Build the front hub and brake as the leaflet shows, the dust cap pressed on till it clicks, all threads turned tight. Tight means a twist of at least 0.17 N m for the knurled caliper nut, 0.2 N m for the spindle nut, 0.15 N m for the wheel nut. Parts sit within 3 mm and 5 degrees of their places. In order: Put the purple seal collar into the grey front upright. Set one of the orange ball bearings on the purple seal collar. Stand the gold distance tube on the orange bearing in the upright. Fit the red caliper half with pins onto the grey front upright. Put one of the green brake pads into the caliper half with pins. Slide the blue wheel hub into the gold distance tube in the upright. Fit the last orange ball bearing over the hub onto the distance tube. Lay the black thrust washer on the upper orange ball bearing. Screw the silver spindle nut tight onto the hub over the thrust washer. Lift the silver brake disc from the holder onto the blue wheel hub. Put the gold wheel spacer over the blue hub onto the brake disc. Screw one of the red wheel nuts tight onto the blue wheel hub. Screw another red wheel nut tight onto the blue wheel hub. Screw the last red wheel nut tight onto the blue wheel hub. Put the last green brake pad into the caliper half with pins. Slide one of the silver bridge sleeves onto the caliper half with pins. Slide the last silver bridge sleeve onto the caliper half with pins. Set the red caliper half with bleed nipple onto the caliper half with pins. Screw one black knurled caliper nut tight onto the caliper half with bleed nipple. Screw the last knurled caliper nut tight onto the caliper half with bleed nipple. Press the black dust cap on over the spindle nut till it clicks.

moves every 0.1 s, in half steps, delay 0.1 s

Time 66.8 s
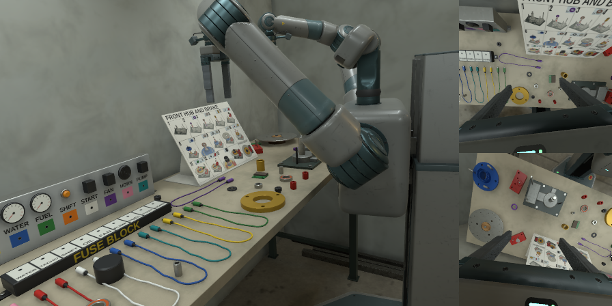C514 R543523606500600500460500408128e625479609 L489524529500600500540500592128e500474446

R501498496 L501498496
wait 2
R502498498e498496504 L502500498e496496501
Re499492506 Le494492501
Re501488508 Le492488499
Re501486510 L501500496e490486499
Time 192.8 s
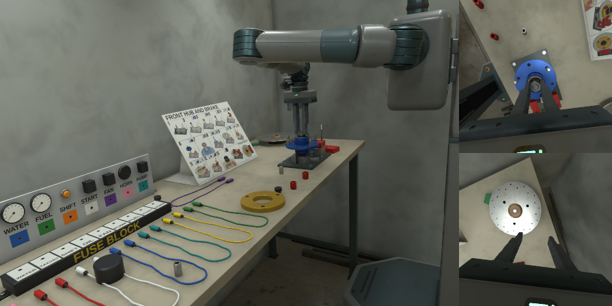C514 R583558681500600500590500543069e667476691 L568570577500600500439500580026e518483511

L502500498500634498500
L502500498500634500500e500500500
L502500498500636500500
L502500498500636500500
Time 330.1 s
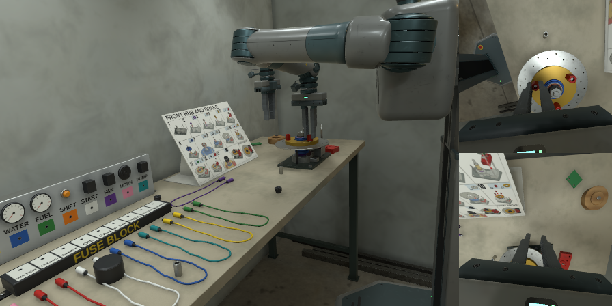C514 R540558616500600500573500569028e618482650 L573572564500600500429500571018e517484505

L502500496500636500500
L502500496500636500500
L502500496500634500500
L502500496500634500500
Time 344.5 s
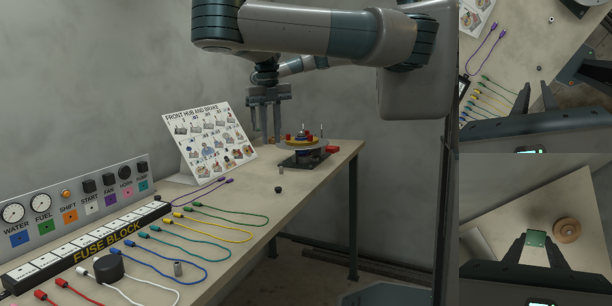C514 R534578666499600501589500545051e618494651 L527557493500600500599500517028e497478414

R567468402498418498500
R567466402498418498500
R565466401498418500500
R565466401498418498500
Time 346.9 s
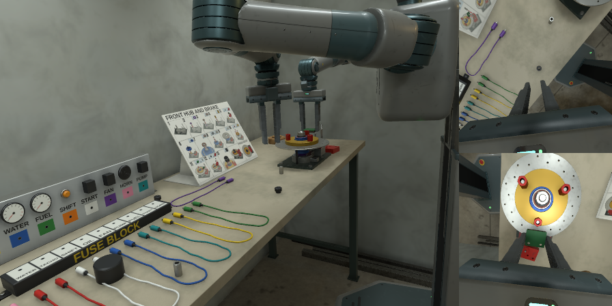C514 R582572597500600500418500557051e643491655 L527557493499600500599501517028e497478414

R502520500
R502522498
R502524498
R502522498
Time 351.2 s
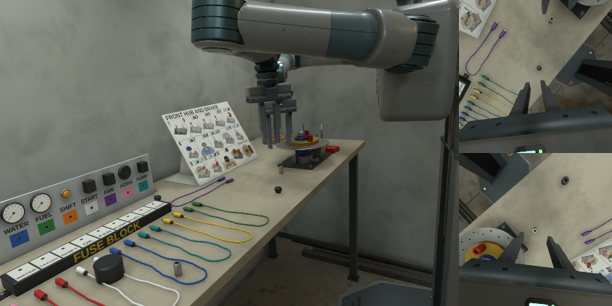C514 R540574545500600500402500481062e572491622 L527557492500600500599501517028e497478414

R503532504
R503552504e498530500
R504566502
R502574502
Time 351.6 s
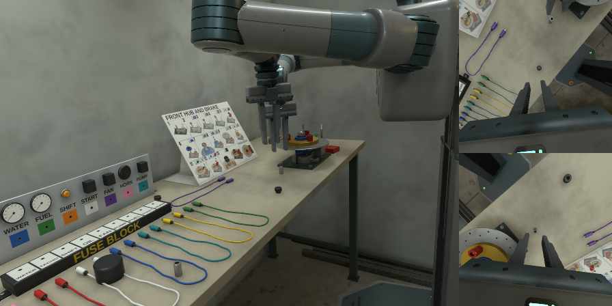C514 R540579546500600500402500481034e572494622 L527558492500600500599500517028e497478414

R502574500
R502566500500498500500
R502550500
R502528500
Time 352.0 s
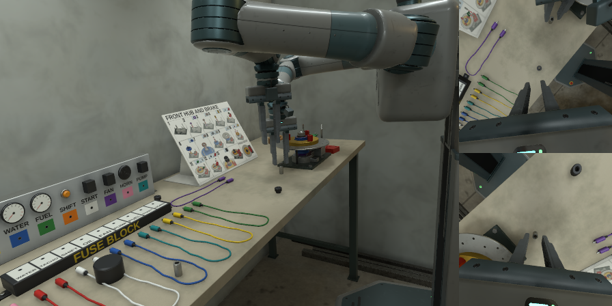C514 R541592546500600500402500481034e571503621 L527558492500600500599500517028e497478414

hold
hold
hold
hold
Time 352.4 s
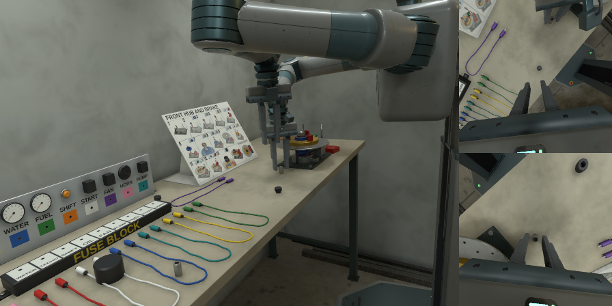C514 R541596546500600500402500481034e571505621 L527558492500600500599500517028e497478414

hold
hold
R502500502
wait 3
R502498500500500500466
hold
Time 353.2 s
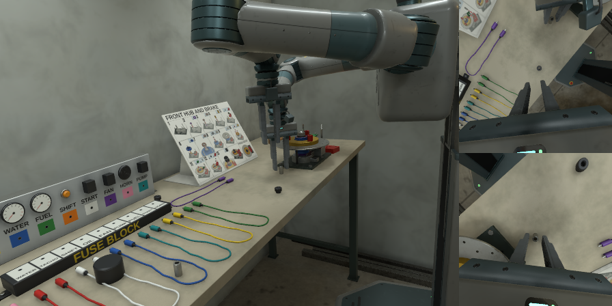C514 R540596546500600500402500481034e572505621 L527558492500600500599500517028e497478414

hold
hold
R502496500
R502480500
R502460500
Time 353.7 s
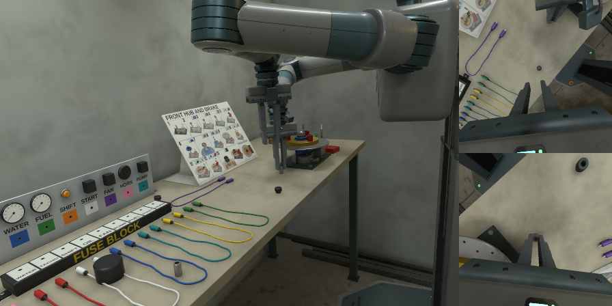C514 R540596546500600500402500481014e572505621 L527558492500600500599500517028e497478414

R502430500
R505410505
R515400522500496500500e525428527
R531404544500490500500
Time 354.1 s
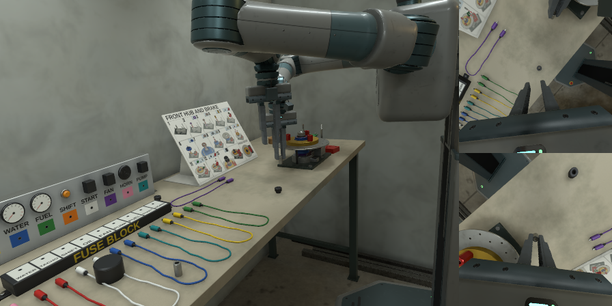C514 R541584547500600500402500480014e572499623 L527558492500600500599500517028e497478414

R544414568500484500500
R552428585500480498500
R557436594500478498500
R556442596500476498500
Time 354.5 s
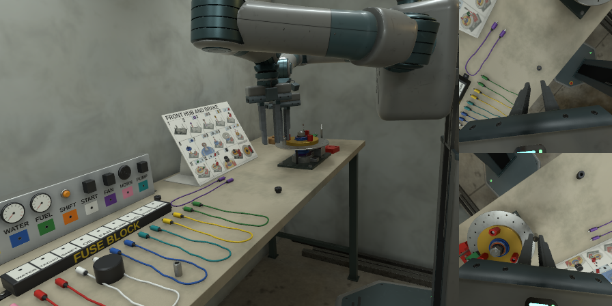C514 R548569559499600500404499471014e583487632 L527558492500600500599500517028e497478414

R560452598500476498500e615476565
R562460601500476498500e621480560
R564470603500476500500e630488555
R566478603502476500500
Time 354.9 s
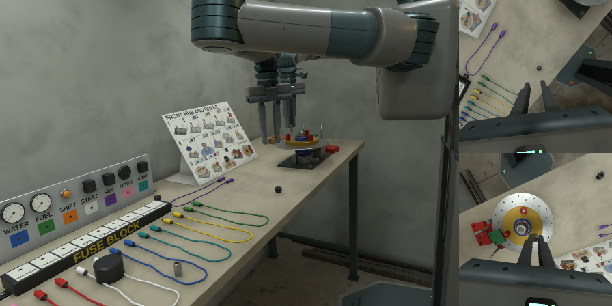C514 R556561575500600499409500458014e604483644 L527557493500600500599500517028e497478414

R563482605502476500500
R563486605502474498500
R560488600500476498500
R557492592502478498500
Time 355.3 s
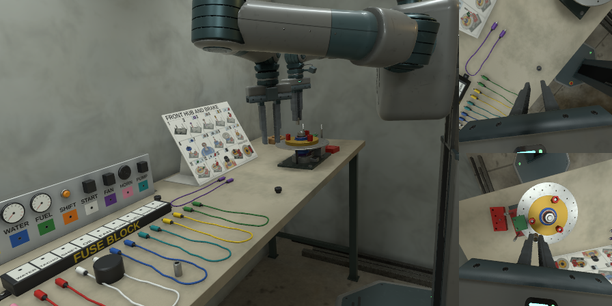C514 R567558593499600499416499445014e628483653 L527557493500600500599500517028e497478414

R544498570502482500500
R532506548502486500500e558506503
R517506524
hold
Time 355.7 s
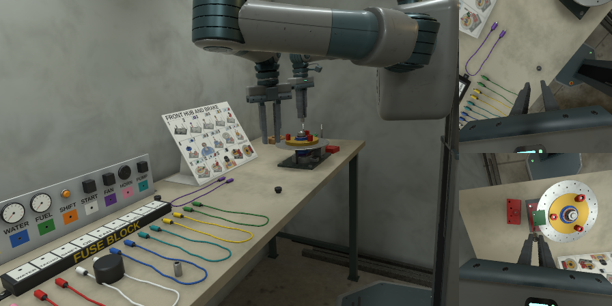C514 R576558608500600500424499435014e646486655 L527557493499600500599501517028e497478414

hold
R500498498
hold
hold
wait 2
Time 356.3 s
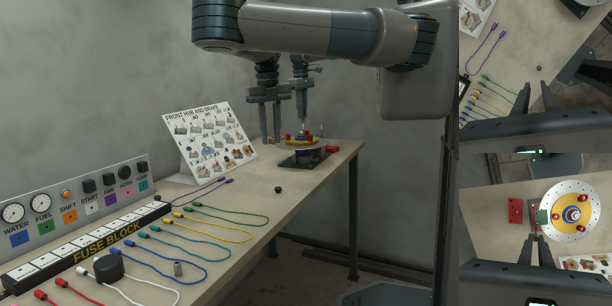C514 R576558609500600500424500435014e648486655 L527557493499600500599501517028e497478414

R501498496
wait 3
R500506498
R501516496
R501526496
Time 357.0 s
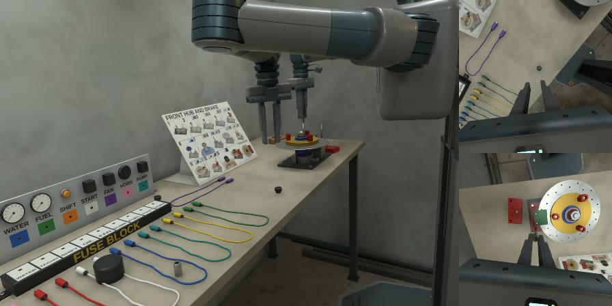C514 R576559609500600500424500435014e647486655 L527557493499600500599501517028e497478414

R500534498
R502546498
R502556498
R502562498
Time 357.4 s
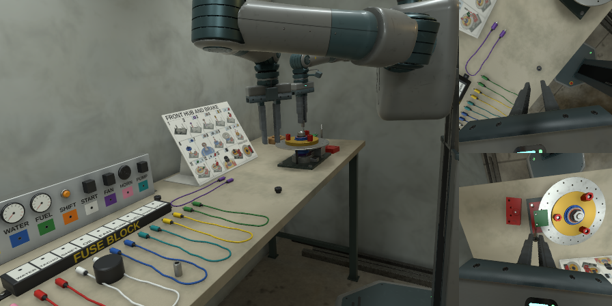C514 R576564609500600500424500435014e647489655 L527557493499600500599501517028e497478414

R500562498
R502552498
R500538498
R500520498
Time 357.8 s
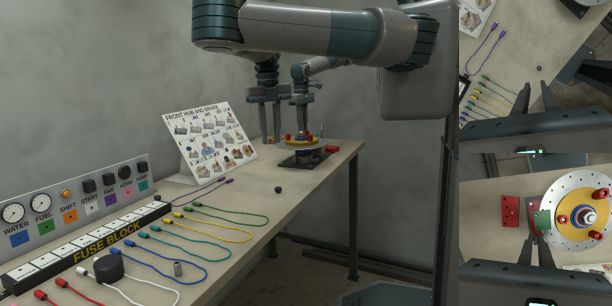C514 R576576609500600500424500435014e645493655 L527557493499600500599501517028e497478414

hold
hold
R502498498500500500512
hold
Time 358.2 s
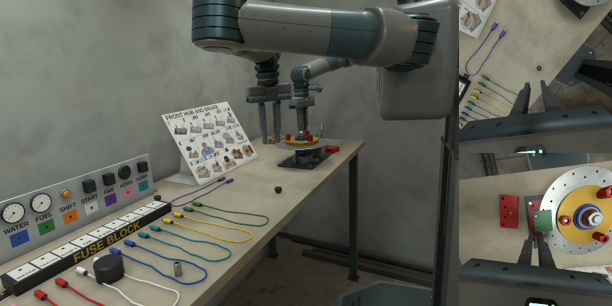C514 R576579609500600500424500435014e645494655 L527557493499600500599501517028e497478414

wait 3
R500498498
hold
hold
R500484498 L492504483500494500506
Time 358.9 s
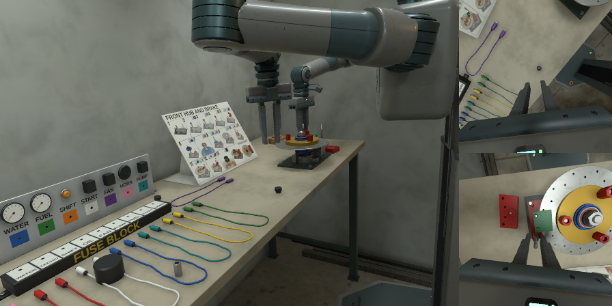C514 R576579609500600500424500435026e645494655 L527557493499600500599501517028e497478414

R500468498 L480508465500488500500
R501444496e502474500 L464516437500478500500e520514422
R502430496e502468498 L452520417502470500500
R502420496 L442524404502464500500
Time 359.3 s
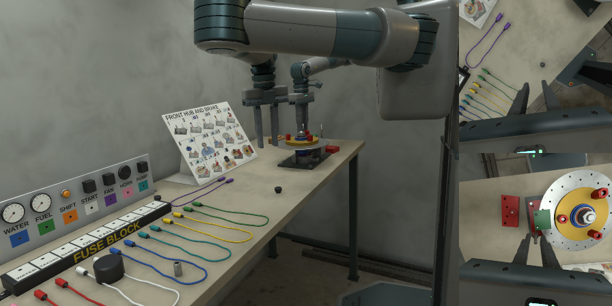C514 R576574609500600500424500435026e646493655 L524559488500600499597500523034e499479408

R502422496 L436526397500462500500
R502434498 L435528395500460500500e555526388
R502452500 L433528395500460500500
R500472500 L433528395500460502500
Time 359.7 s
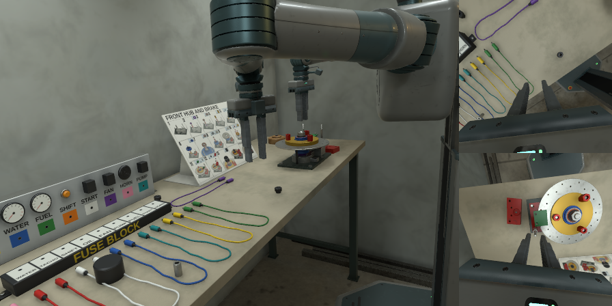C514 R576560608500600500424500435026e647487655 L511564468500600500588500548034e507484386

L435528395498460502500
L435530393498460502500
L435528395498458500500
L435528395500458500500e556514437
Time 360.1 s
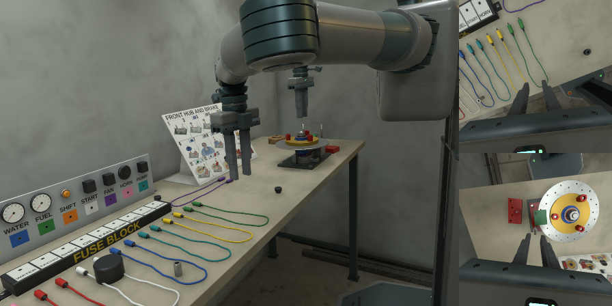C514 R576558608500600500424500435026e647486655 L501569452500600500576500566034e519489369

L435528395500460502500
L435528395500460502500
L435528395498460502500
L433526395498460502500
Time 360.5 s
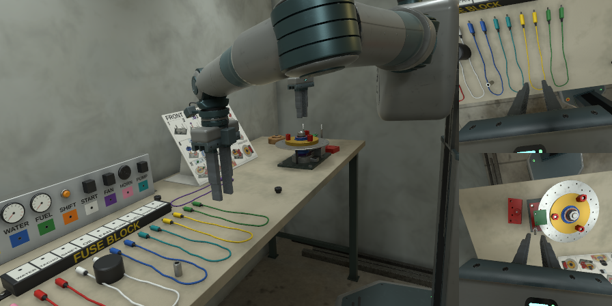C514 R576558608500600500424500435026e647486655 L488575430501600501554499584034e529492359

L433526395500460502500
L435528395500460502500
L436528397500460502500
L438526401498462502500
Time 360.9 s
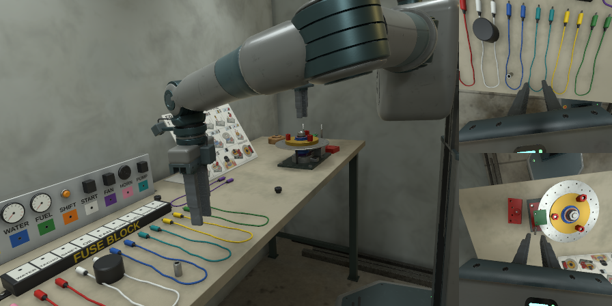C514 R576558608500600500424500435026e647486655 L476580412501600501531499595034e535495354

L443524410498464502500e498502500
L458526432498474502500e494500503
L471526456500482502500e491500507
L487516478
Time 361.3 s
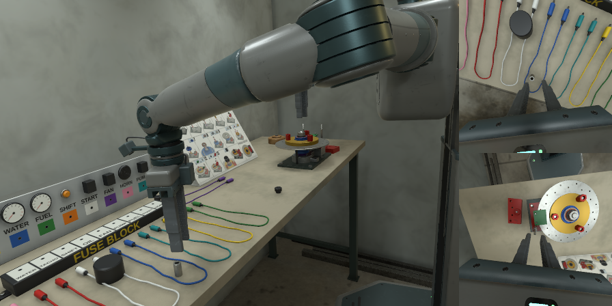C514 R576558608500600500424500435026e647486655 L466586397500600500512500599034e536495353

L495506491
hold
hold
hold
hold
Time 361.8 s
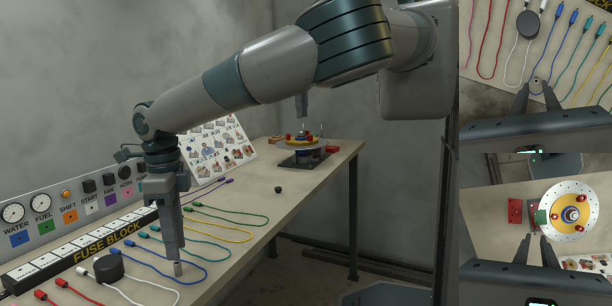C514 R576558608500600500424500435026e647486655 L465587395500600500509500600034e536496353

hold
R504500502 L502496502
L501496504
hold
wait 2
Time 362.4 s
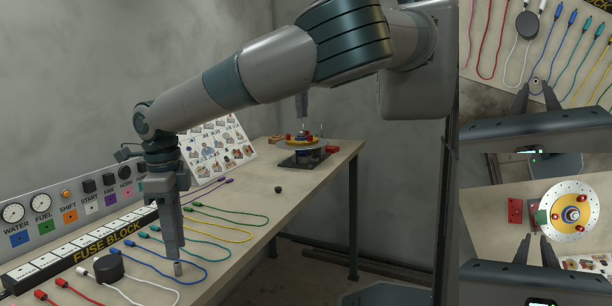C514 R576558609500600500424500435026e647486655 L465587395500600500509500600034e535496353

L500516502
L498534502
L498546502
L498544502
L500528502
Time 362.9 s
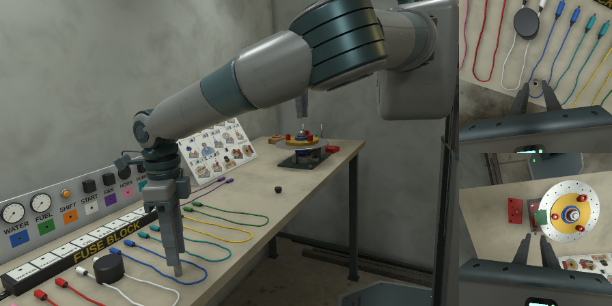C514 R576558609500600500424500435026e647486655 L464591396500600500509500600034e534497355

L502512500
hold
hold
hold
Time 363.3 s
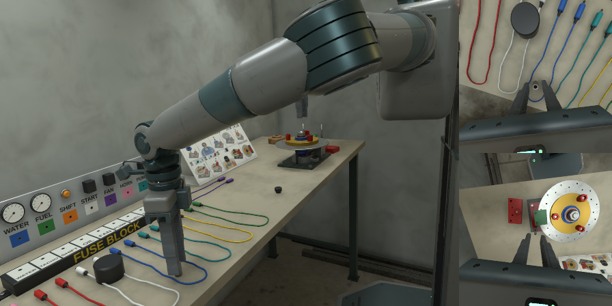C514 R576558608500600500424500435026e647486655 L464596396500600500509500600034e533498355

L502498500500500500466
hold
hold
hold
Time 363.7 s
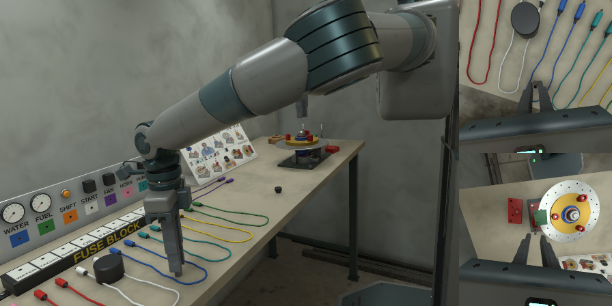C514 R576558609500600500424500435026e647486655 L464596396500600500509500600014e533498355

L502494500
L502478500
L502458500
L502428502
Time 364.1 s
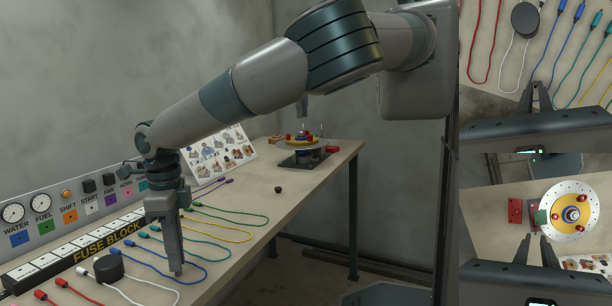C514 R576558609500600500424500435026e647486655 L464595396500600500509500600014e533497355

L507406509
L518398531
L535406555
L548420579
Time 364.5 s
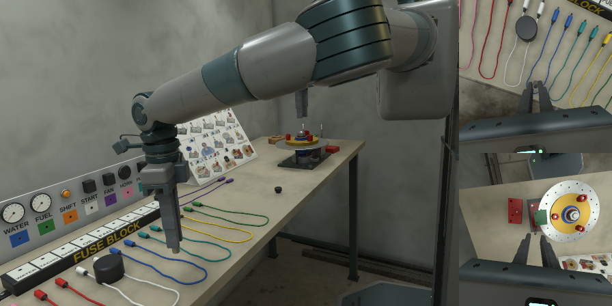C514 R576558608500600500424500435026e647486655 L465581397500600500509500600014e536495353

Re498502500 L555432592e487482510
L560442598e477480519
L560444600
L562444601
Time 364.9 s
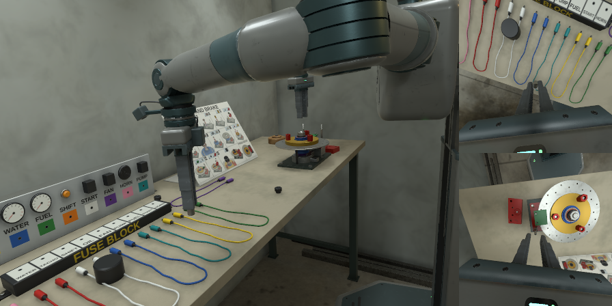C514 R576558609500600500424500435026e647486655 L473568412499600500509500600014e535492354

L562444599
L559448594500500498500
L553452587
L544460570
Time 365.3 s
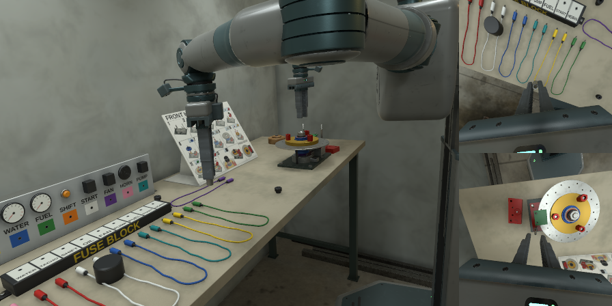C514 R576558609500600500424500435026e647486655 L484559430499600500509500600014e530489358

L532470552e474478527
L521482529
hold
hold
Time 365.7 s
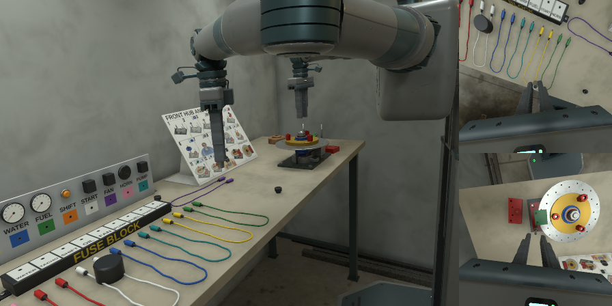C514 R576558609500600500424500435026e647486655 L490553441500600500509500600014e525485363

hold
hold
hold
B500500499
B498502491
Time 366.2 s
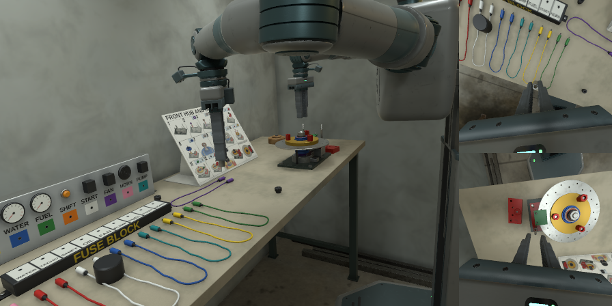C514 R576558609500600500424500435026e647486655 L490553441500600500509500600014e525485363

B494506475
B489511458
B486514445
B484516437
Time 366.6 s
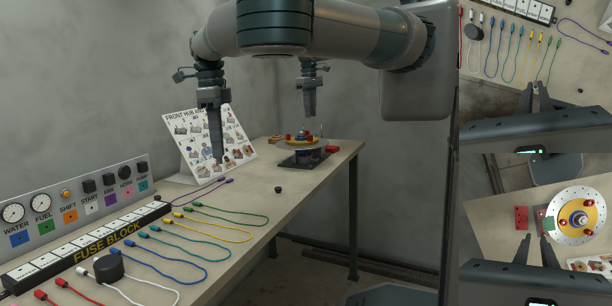C514 R586558610500600500420500440026e660486651 L488553449500600500516500599014e518485368

B483517434
B484517436
B486514442
B489511454
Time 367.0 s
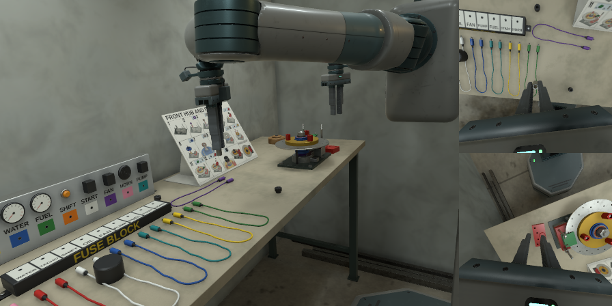C514 R617558608500600500409500458026e695486635 L487553471500600500537500593014e501485385

B493507470
B497503487
hold
hold
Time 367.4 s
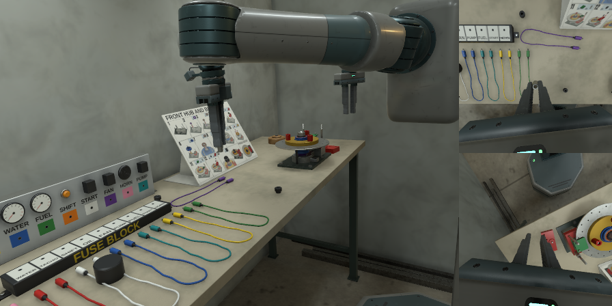C514 R628558606500600500406500465026e710486624 L488553479500600500544500590014e493485395

hold
hold
hold
hold
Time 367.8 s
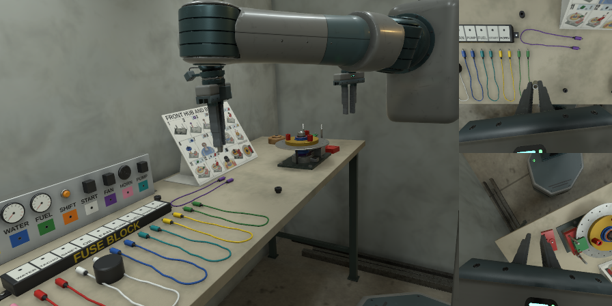C514 R627558606500600500406500465026e710486625 L488553479500600500544500590014e493485394

hold
R504498517 L514498514
R507498537 L530498530
R512498564 L554500553
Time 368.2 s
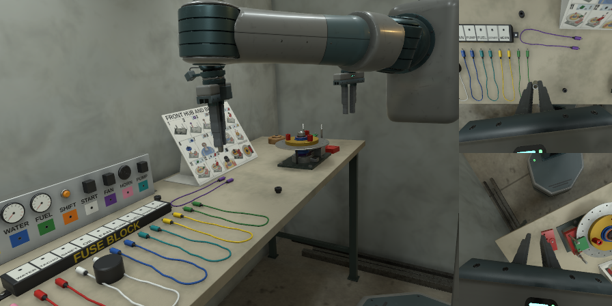C514 R628558608500600500406500465026e711486625 L489553480500600500544500590014e493485395

R513500586 L570500571
R515500605 L582500587e471478603
R516500613 L587500594e473472616
R518498611 L591502594
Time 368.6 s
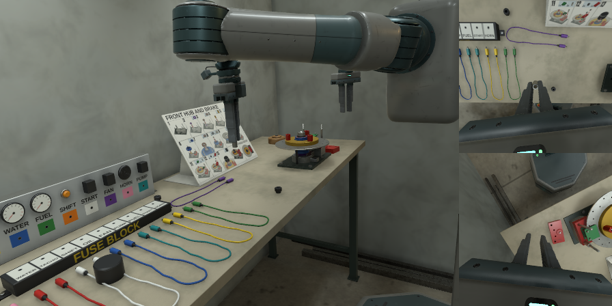C514 R629558623500600499406500465026e714487623 L500553494500600499544501590014e489483407

R517498603 L591502594
R514496580 L591500594
R509498558e492494503 L591500594
R504498531 L591502592
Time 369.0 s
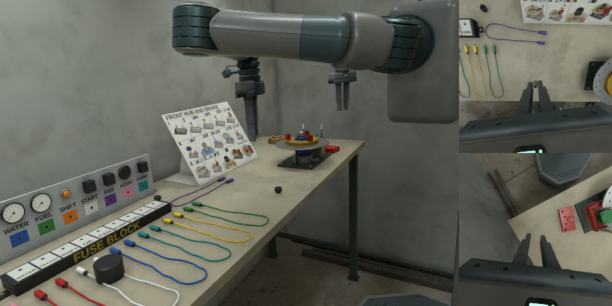C514 R632558639500600499406500465026e715488623 L514554509500600499544501590014e485479430

L589502592e513484639
L589500594e519486635
L589500594e527486635
L589500594
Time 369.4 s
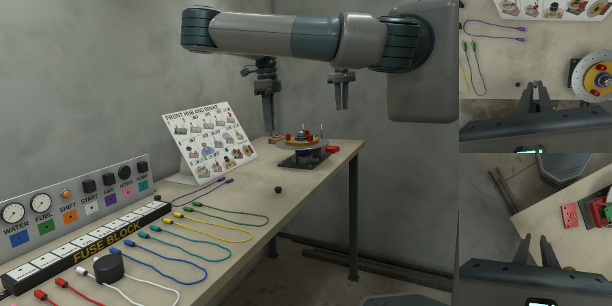C514 R632558644500600500406500465026e715487623 L532554528500600499544501590014e486476455

L589502592
L589502592
L589502592
L589500594e562498619
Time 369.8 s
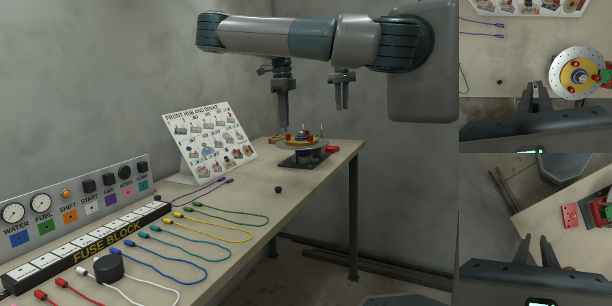C514 R632558644500600500406500465026e715487623 L548555545500600499544501590014e493475478

R500496498 L589500594
L589500594
L589502592
L589502592
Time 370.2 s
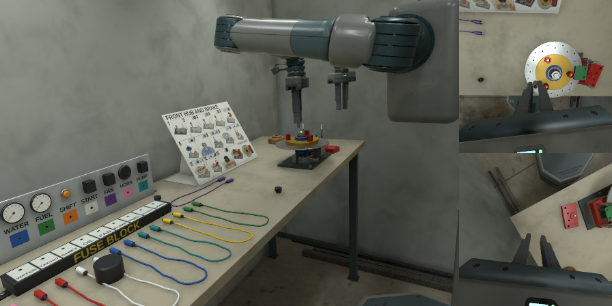C514 R632558644500600500406500465026e715487623 L563555563500600499544501590014e505475499

L587502592
L589500592
L587500592e598506585
L583502589e595508575
